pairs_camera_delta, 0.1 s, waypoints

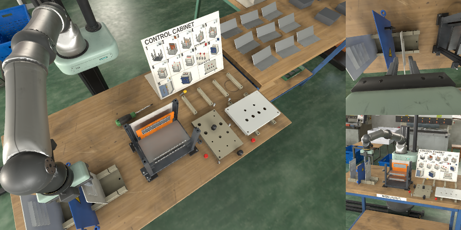R -271 212 510, -3 48 88, 85 -45 27, 28. Base. Camera 750, 2 -47 -88

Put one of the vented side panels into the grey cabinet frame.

position x=+0 y=+1 z=+2 rotation rx=+0.0 ry=-0.3 rz=-0.4 | base forward=+0 left=+0 turn_left=+0.0
